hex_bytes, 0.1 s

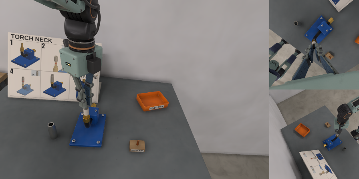R -111 342 374, 1 100 -1, 50 0 87, 8. Camera 544, 9 59 81, 99 -15 0

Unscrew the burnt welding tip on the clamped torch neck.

8008008007EF808551FFF
